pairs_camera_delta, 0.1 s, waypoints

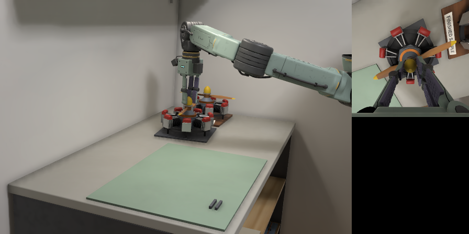R 46 -69 1578, -5 97 24, 66 -15 73, 28. Base. Camera 442, 5 -97 -24

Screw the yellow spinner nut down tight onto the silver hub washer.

position x=+0 y=+0 z=-1 rotation rx=-2.0 ry=+38.9 rz=+9.6 grip=-11 | base forward=+0 left=+0 turn_left=+0.0
